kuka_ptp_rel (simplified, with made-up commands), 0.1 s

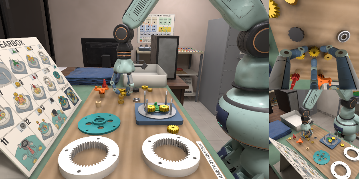R joints 2 30 105 0 37 -78, 473 -17 29, 0 0 -100, 25 97 0, 41, tips 0 -29 147, 25 14 147, -25 14 147. Torso joints 270. Base. Camera 286 726 288, 18 -93 -31, -98 -19 1

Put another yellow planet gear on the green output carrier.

PTP_REL {A1 0.00, A2 0.13, A3 0.07, A4 0.00, A5 -0.20, A6 0.00}
GRIP(33.0)
SET_thumb({thumb_x 0.0, thumb_y 2.7, thumb_z 1.0})
SET_index({index_x -0.4, index_y -0.2, index_z 1.0})
SET_middle({middle_x 0.5, middle_y -0.2, middle_z 1.0})
